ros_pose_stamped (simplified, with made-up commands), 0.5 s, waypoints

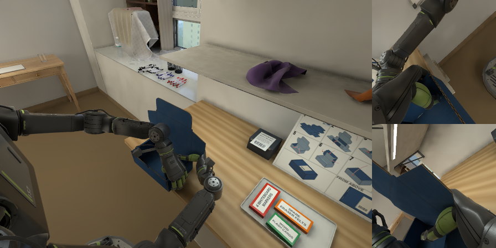R 583 -56 967, -26 96 -7, 97 26 -1, 96, tips 15 -7 124, 21 106 124, 4 106 125, -13 107 121, -28 104 102. L 460 -116 892, 1 11 -99, 8 99 11, 23, tips 17 -28 124, 20 -67 125, 4 -65 124, -12 -63 121, -28 -67 109. Base. Camera 230 -463 1518, 53 59 -61, 75 -66 1
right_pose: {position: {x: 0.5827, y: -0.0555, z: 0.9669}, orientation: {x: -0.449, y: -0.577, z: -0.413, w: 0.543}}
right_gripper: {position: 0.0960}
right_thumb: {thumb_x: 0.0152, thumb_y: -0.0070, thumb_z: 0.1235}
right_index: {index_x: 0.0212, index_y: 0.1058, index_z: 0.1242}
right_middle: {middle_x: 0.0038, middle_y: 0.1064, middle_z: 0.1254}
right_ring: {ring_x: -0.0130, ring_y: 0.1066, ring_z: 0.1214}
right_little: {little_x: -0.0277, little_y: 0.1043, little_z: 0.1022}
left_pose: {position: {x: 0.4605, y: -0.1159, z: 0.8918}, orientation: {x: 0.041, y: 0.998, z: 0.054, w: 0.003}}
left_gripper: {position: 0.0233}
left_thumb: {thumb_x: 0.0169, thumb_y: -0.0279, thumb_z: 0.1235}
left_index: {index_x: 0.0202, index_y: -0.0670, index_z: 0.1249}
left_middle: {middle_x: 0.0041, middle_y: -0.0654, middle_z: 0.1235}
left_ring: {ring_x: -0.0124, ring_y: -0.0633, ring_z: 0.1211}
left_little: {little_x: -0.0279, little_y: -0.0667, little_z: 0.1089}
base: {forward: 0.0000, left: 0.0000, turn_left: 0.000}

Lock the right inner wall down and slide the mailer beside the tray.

right_pose: {position: {x: 0.5831, y: -0.0547, z: 0.9613}, orientation: {x: -0.448, y: -0.579, z: -0.411, w: 0.543}}
right_thumb: {thumb_x: 0.0161, thumb_y: -0.0081, thumb_z: 0.1226}
right_index: {index_x: 0.0211, index_y: 0.1055, index_z: 0.1243}
right_middle: {middle_x: 0.0039, middle_y: 0.1059, middle_z: 0.1253}
right_ring: {ring_x: -0.0129, ring_y: 0.1066, ring_z: 0.1215}
right_little: {little_x: -0.0277, little_y: 0.1046, little_z: 0.1023}
left_pose: {position: {x: 0.4601, y: -0.1160, z: 0.8878}, orientation: {x: 0.043, y: 0.999, z: 0.004, w: 0.000}}
left_gripper: {position: 0.0072}
left_thumb: {thumb_x: 0.0149, thumb_y: -0.0511, thumb_z: 0.1152}
left_index: {index_x: 0.0202, index_y: -0.0545, index_z: 0.1211}
left_middle: {middle_x: 0.0041, middle_y: -0.0624, middle_z: 0.1228}
left_ring: {ring_x: -0.0125, ring_y: -0.0626, ring_z: 0.1211}
left_little: {little_x: -0.0275, little_y: -0.0669, little_z: 0.1089}
base: {forward: 0.0002, left: 0.0000, turn_left: 0.000}
